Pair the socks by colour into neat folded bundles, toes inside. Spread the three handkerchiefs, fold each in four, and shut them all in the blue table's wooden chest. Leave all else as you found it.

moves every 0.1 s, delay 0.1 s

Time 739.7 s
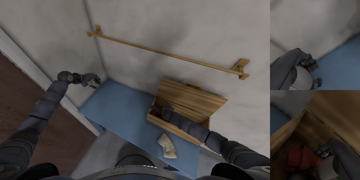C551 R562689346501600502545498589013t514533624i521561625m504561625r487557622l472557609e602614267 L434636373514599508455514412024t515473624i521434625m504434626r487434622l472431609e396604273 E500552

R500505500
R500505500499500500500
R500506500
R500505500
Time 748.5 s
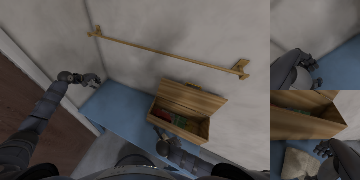C551 R561688289500600500593500536061t515509624i521585625m504585625r487585622l473587609e602618237 L434636373514599508455514412024t515473624i521434625m504434626r487434622l472431609e397604273 E500552

R500507500t500505500i500497500
R500509499t500499500i500499500
R500510499
R500511500
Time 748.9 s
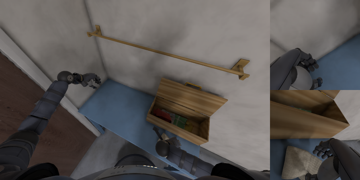C551 R561692288500600500593500536055t515512624i521582625m504583625r487584622l473586609e601619237 L434636373514599508455514412024t515473624i521434625m504434626r487434622l472431609e397604273 E500552

R500510500
R500510500
R500511500
R500510500
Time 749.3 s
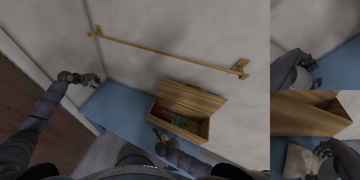C551 R561697288500600500593500536057t515511624i521582625m504583625r487584622l473586609e599620237 L434636373514599508455514412024t515473624i521434625m504434626r487434622l472431609e396604273 E500552

R500508500
R500505500
R500503500
hold
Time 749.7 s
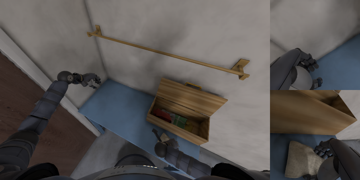C551 R561700289500600500593500537057t515511624i521582625m504583625r487584622l473586609e598620237 L434636373514599508455514412024t515473624i521434625m504434626r487434622l472431609e397604273 E500552

hold
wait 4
R500501500
R500502500
hold
